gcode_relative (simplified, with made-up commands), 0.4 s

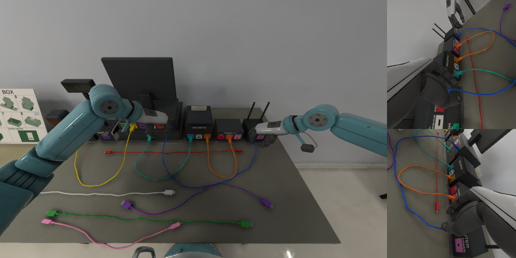R 488 -275 83, 8 -4 -100, 53 85 1, 21, tips 15 29 125, 21 65 126, 4 65 126. L 485 125 140, 10 2 -99, -48 88 -3, 26, tips 15 -26 124, 21 -67 126, 4 -68 125. Base. Head 0 46. Camera 148 0 517, 70 0 -72, 0 -100 0

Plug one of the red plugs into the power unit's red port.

T1 G91 G1 X2.1 Y16.6 Z0.8 A0.5 B0.3 C-15.9 S21.6
T2 G91 G1 X-6.5 Y12.6 Z1.8 A-0.5 B1.3 C14.8 S26.0
